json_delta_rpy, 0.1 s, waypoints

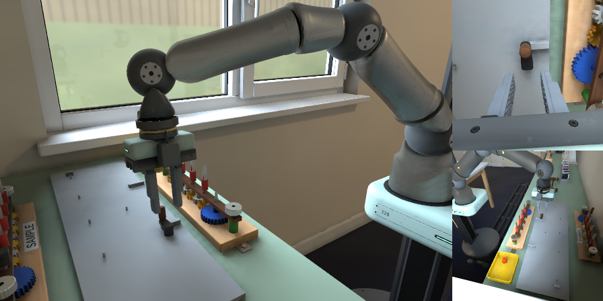R 683 -134 874, 0 11 -99, -100 -1 0, 31. Camera 863 333 1143, -52 -79 -33, -84 55 0

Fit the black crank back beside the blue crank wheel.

{"arm": {"position": {"x": 0.0, "y": 0.0, "z": -26.0}, "rotation": {"roll": -0.7, "pitch": -0.1, "yaw": 0.0}}}
